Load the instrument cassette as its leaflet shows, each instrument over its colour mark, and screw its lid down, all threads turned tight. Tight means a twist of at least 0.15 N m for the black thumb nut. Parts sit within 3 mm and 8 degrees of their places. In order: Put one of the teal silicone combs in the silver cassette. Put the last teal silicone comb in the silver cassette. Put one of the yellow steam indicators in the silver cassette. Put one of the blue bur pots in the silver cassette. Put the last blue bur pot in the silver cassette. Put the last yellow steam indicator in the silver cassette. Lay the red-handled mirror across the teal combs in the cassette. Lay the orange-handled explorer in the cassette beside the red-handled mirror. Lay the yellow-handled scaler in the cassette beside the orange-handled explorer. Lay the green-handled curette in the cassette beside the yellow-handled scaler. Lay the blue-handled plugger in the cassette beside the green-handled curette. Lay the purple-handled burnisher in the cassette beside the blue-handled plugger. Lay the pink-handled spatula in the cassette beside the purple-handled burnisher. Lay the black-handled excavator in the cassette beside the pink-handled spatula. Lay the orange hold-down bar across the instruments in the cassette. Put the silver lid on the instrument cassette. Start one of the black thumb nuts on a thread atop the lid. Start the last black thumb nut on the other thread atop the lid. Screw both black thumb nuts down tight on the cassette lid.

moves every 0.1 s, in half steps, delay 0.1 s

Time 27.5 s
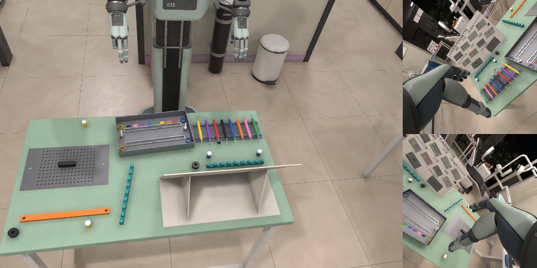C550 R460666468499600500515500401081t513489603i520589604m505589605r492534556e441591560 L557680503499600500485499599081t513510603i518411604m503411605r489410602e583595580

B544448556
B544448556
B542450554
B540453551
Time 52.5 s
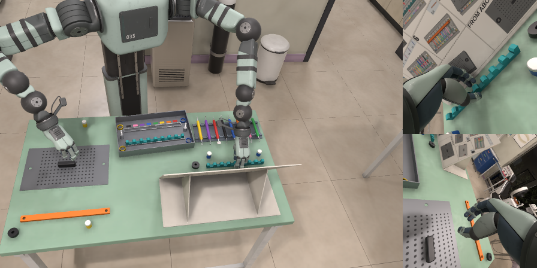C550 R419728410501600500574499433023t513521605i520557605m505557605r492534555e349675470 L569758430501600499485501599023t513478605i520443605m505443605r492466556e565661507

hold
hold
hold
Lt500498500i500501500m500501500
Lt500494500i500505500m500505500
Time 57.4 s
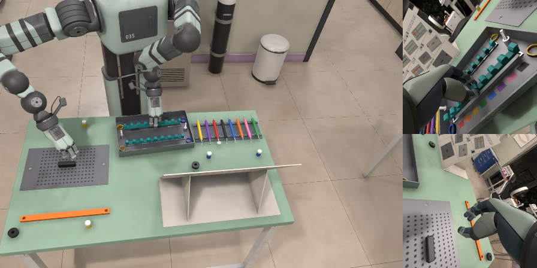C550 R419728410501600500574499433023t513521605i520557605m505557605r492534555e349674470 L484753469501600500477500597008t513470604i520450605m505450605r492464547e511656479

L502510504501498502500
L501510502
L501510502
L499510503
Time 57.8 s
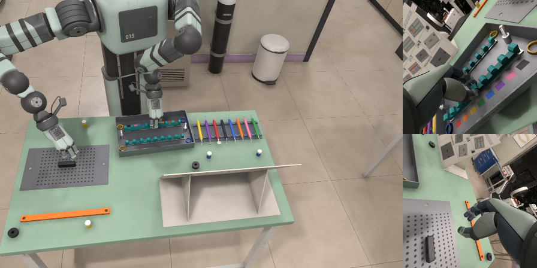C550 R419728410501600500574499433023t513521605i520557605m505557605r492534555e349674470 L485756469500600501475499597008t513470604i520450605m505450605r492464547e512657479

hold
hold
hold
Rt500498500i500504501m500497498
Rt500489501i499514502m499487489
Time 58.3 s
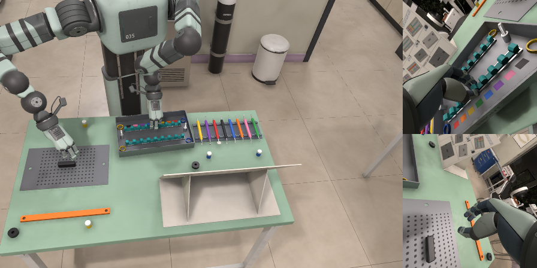C550 R419728410501600500574499433023t513521605i520557605m505557605r492534555e349674470 L484757469500600501475499597008t512470604i520450605m505450605r492464547e512658479

Rt500477501i497525501m499480475
Rt500472499i496526498m500482467
Rt500478497i495519496m501492472
Ri495508497m501499481
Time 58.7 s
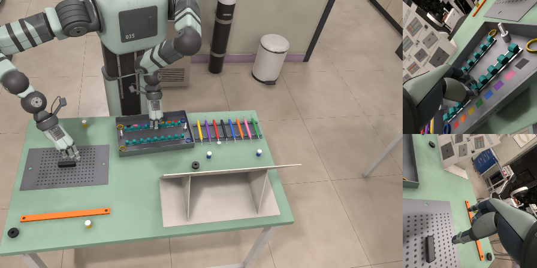C550 R419728410501600500574499433053t512495605i516584606m505536572r492534555e349674470 L484757469500600501475499597008t512470604i520450605m505450605r492464547e512658479

Ri497505498
hold
hold
R508502485500508500500t500508502i500496501m500500499 Lt501493498i500503499m500503499
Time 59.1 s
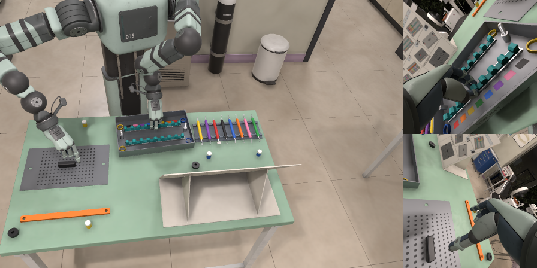C550 R419728410501600500574499433060t512490603i513587604m505537563r492534555e349674470 L484757469500600501475499597008t512470604i520450605m505450605r492464547e512658479

R516506467498516501500t500511501i500492501 Lt500499500i500501500m500501500
R521512446499522503500t500514501i500490500e536382431 Lt500501500i500499500m500499500
R527516432500530500500t500512500i500492499e568374415
R538518422500534500500t500511500e592404409 L502500504t500501500i500499500m500499500
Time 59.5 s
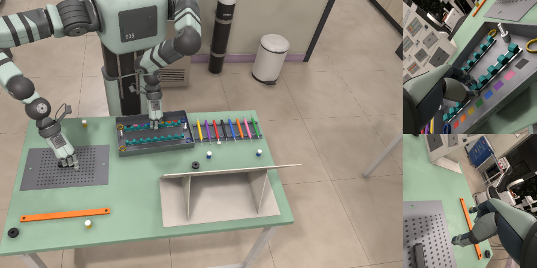C550 R422730401500600500565500424042t513502605i513577607m505537562r492534555e353660462 L484757469500600501475499597010t512472605i520449605m505449605r492464547e512658479

R541518413498536501500t500511500i500495499 Li500499500m500498500
R542520412497536499500t500511500i500493500 Lt500504500i500496500m500495500
R541520413497538499500t500510500i500490500 L499496503t500506500i500494500m500494500r500501503
R539522414499538498500i500489500 L499478503i500495500r500501504
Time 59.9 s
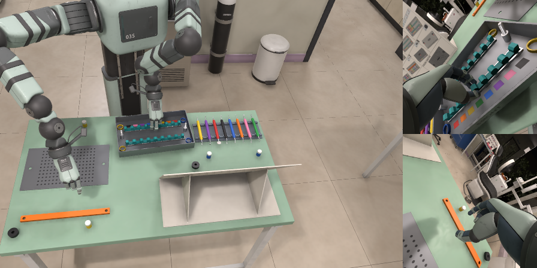C550 R431735382500600500543500410026t513514605i513569605m505537562r492534555e373645443 L485757469500600501475499597015t512474605i520447605m505446605r492464547e512658479

R540524416498538501500t500502500i500495500 L505458504r500500505
R535532425498534501500t500502500i500495500 L521440509r500501505
R531540439498528501500t500503499 L541430514499502498500r500501504e552440513
R517542464498516501500t500500499i500499500 L568438523r500501503e568432523
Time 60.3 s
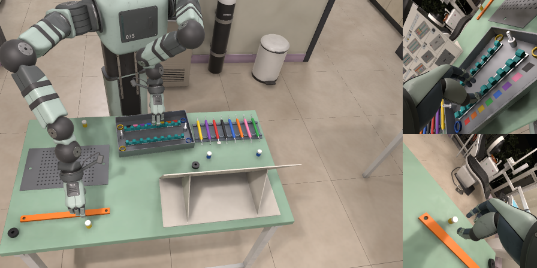C550 R439743363500600500516500401016t513519604i513560605m505537562r492534555e400651431 L489745470500600501476499597023t512478605i520443605m505443605r492466554e517648481

R506536486498508501500t500501500i500498500 L592454529502502499500e582430536
R499520498t500499501i500499500 L602468530500502500500e616450550
R499506503 L599476530499504498500e648476567
R500502504 L586484527e639494576
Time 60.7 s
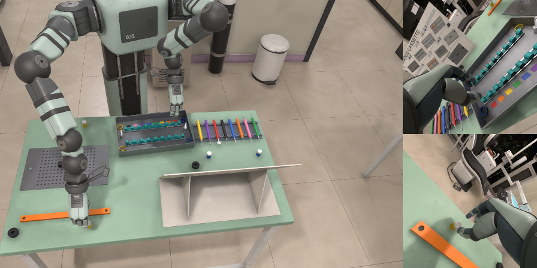C550 R440749361500600499513499401016t513519605i513559605m505537562r492534555e404656430 L509738476501600501478499597023t512478605i520443605m505443605r492466555e539637491

L567488521e613496579
L555490514500502500500e605504589
R496498502 L548490511e623546614
L549490513498502501500e629596640
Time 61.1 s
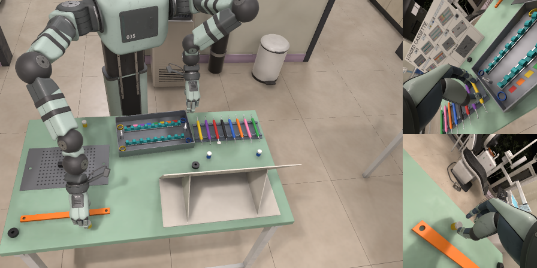C550 R440749361500600499513499401016t513519605i513559605m505537562r492534555e404656430 L521736479501600501479499598023t512478605i520443605m505443605r492466555e557637504

L556492516e607616654
L561490518499500498500e568592643
L566488522498502496500e541548639
L578484525e521520656
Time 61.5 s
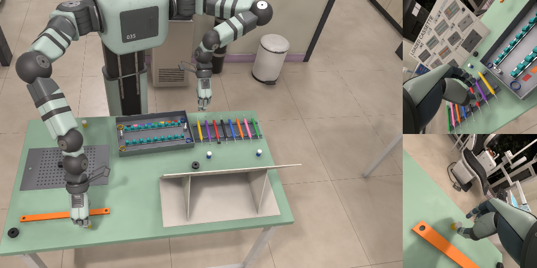C550 R441749361499600499513499401016t513519605i513559605m505537562r492534555e404656430 L533734482500600501480499598023t512478605i520443605m505443605r492466555e579657533

L595482527499502498500e506514664
L606480530499502498500e488514650
L609482531501504497500e478512622
L608482529501504497500
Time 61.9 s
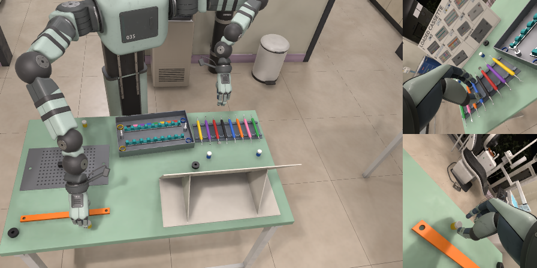C550 R440749361499600499513499401016t513519605i513559605m505537562r492534555e404657430 L553731488501600501482500598023t512478605i520443605m505443605r492466555e581660566

L604482527501504497500
L597484526
L586484523500502500500
L567488519500502500500
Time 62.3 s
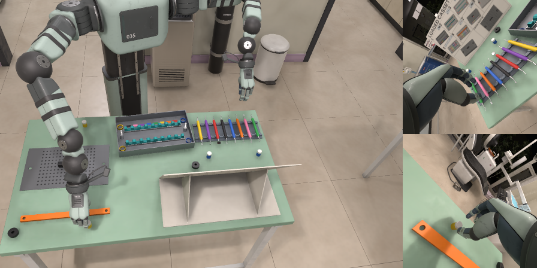C550 R440749361499600499513499401016t513519605i513559605m505537562r492534555e404657430 L575727494502600501484500599023t512478605i520443605m505443605r492466555e576663583

L546492514
L520496508
L504496503
hold
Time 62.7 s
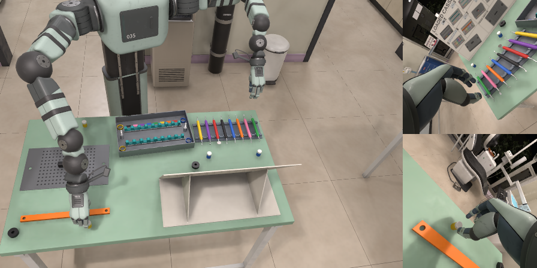C550 R440749361499600499513499401016t513519605i513559605m505537562r492534555e404657430 L583726496501600500485500599023t512478605i520443605m505443605r492466555e574663586

hold
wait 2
R499498503 L497500499
hold
R499498503
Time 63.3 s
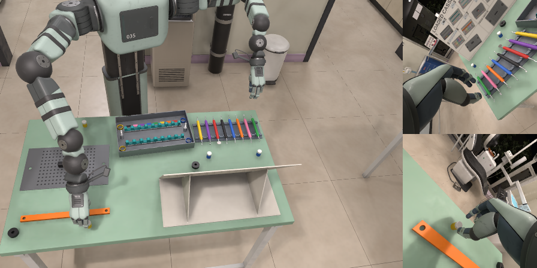C550 R440749361499600499513499401016t513519605i513559605m505537562r492534555e404656430 L583726496501600500485500599023t512478605i520443605m505443605r492466555e574663586

hold
hold
R496510502501500497500
R495520503
R495526503 L496498502
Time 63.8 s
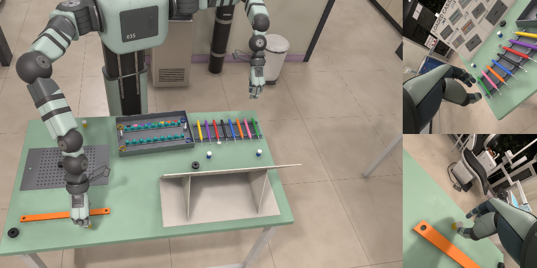C550 R440751361501600500513500401016t513519605i513559605m505537562r492534555e404658430 L583726496501600500485500599023t512478605i520443605m505443605r492466555e574663586

R496526502
R499520503
R501510502
R500504500
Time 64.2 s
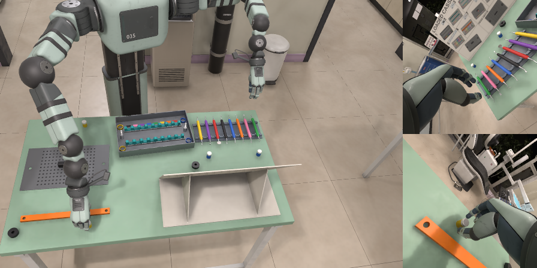C550 R440755361500600500513500401016t513519605i513559605m505537562r492534555e405661430 L583726496501600501485500599023t512478605i520443605m505443605r492466555e574663586

hold
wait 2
Rt500505500i499497500
R497498504t500507500i499495500
Ri500495500
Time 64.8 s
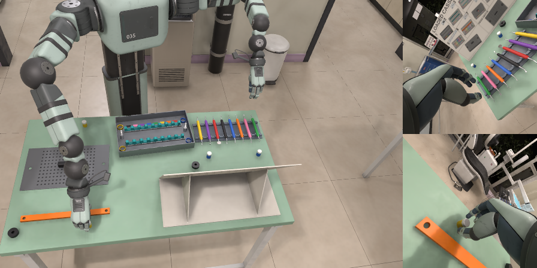C550 R440755361501600500513500401015t513520605i513559605m505537562r492534555e406661430 L583726496501600500485500599023t512478605i520443605m505443605r492466555e574663586

Rt500506500i501494500
R498498501t500506500i501494500
Rt500503499i500498499
Rt501507498i501494498m500500499r500500499
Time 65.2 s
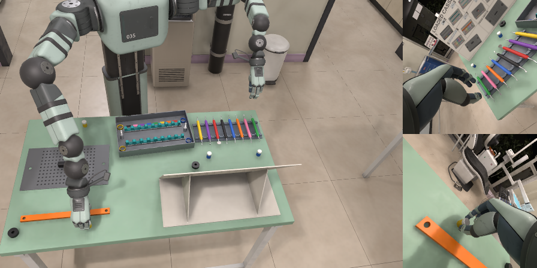C550 R440755361501600500513500401006t513526605i513554606m505537562r492534555e406661430 L583726496501600500485500599023t512478605i520443605m505443605r492466555e574663586

Rt501508497i501493497m500500497r500500497
R499494503t501509497i501492498
R499486503i501492498m500500497
R496472502m500500497r500500498
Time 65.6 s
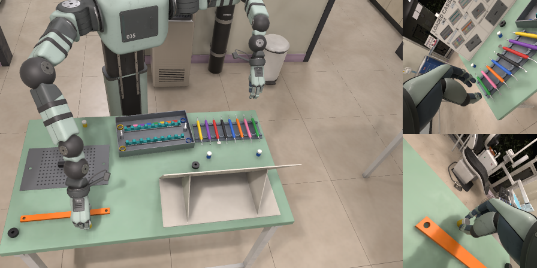C550 R440755361501600500513500401005t513527605i513553605m505537560r492534553e405660430 L583726496501600501485500599023t512478605i520443605m505443605r492466555e574663586

R496458502r500500498
R498446501
R498438501m500500497r500500498e482470505
R499440503e483470507
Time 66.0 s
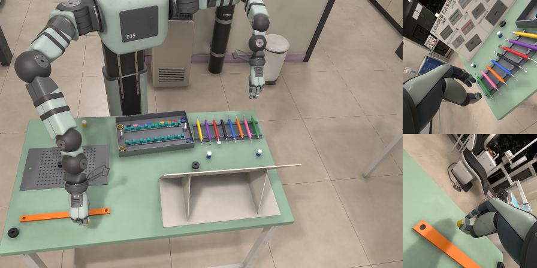C550 R440745361501600499513499401005t513528604i513554605m505537557r492534551e402653431 L583726496501600501485500599023t512478605i520443605m505443605r492466555e574663586

R499452503
R498466501t501507498r500501499
hold
hold
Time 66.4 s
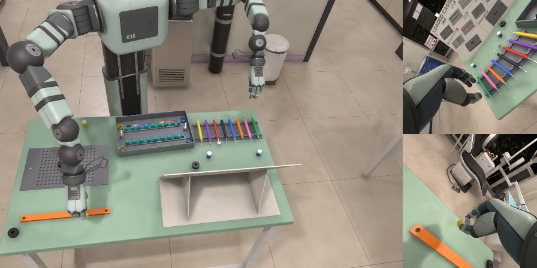C550 R440736361501600499513499401005t513528604i513553605m506537555r492534549e400649432 L583726496501600500485500599023t512478605i520443605m505443605r492466555e574664586

hold
Rr500501499
R499498503 B499501499
B495506492
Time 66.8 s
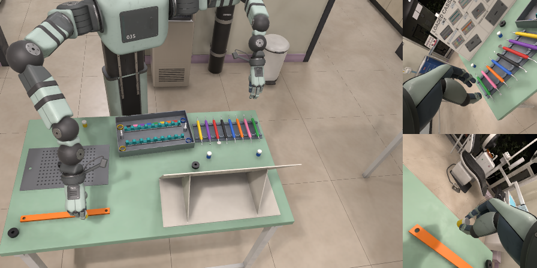C550 R440737361500600500513500401005t513527604i513553605m506537555r492535549e400649432 L583726496501600501485500599023t512478605i520443605m505443605r492466555e574664586

B488517478
B480529463
B473539451
B469546442
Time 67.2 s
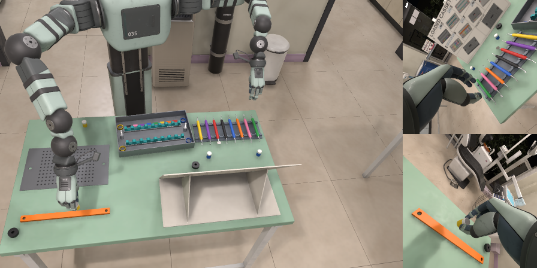C550 R428737375501600500503500400005t513527604i513553605m506537555r492536548e395649450 L583726494502600501495499600023t512478605i520443605m505443605r492466555e584664586

B467550437
B467550438
B469546443
B474539451
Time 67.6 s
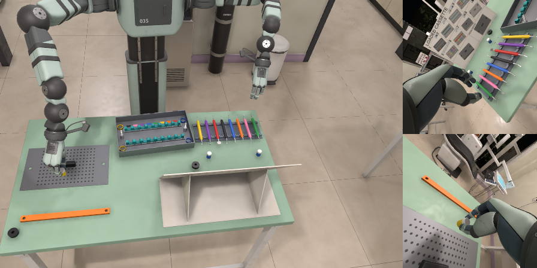C550 R411736405500600499485499401005t513527604i513553605m506537555r492536548e392649483 L586726494501600500513500599023t512478605i520443605m505443605r492466555e602664583

B481529463
B488517478
hold
hold
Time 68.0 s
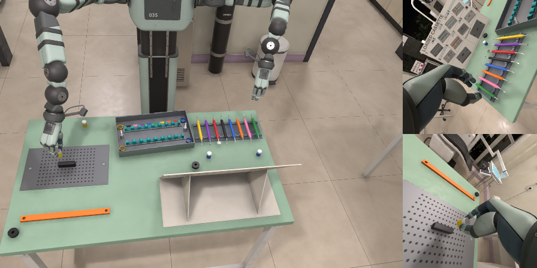C550 R406736417500600499477499403005t513527604i513553605m506537555r492536548e393649497 L587726493501600500520500598023t512478605i520443605m505443605r492466555e610663580

hold
hold
hold
hold
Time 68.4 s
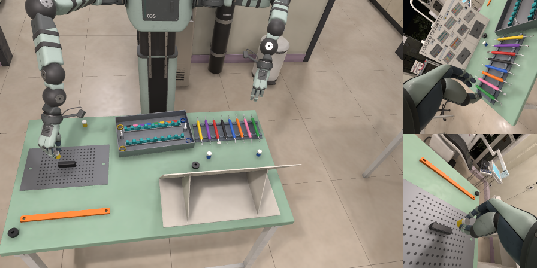C550 R405737416501600500478500403005t513527604i513553605m506537555r492536548e393649496 L586726492502600500520499598023t512478605i520443605m505443605r492466555e609664580

hold
hold
hold
R516500510500494500500
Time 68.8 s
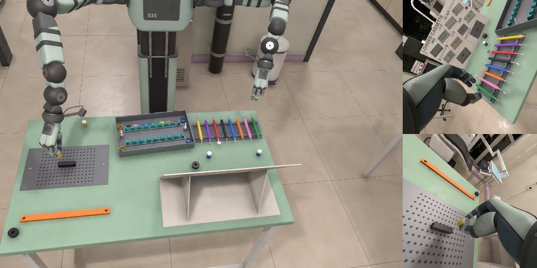C550 R406736416500600499478500403005t513527604i513553605m506537555r492536548e393649497 L586726493501600500520500598023t512478605i520443605m505443605r492466555e609664581

R539498523500488500500
R563496535500480500500 L500498504
R581498543499474498500
R595500548499470498500
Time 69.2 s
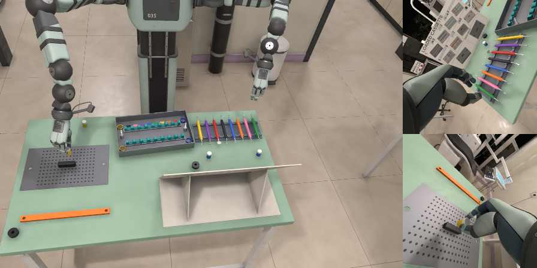C550 R418736422501600499491499400005t513527604i513553605m506537555r492536548e392646497 L586726493501600500520500598023t512478605i520443605m505443605r492466555e609664581

R597500548500468500500
R600500549500468500500e520490492
R601500551500468500500e523498488
R598500550502468499500
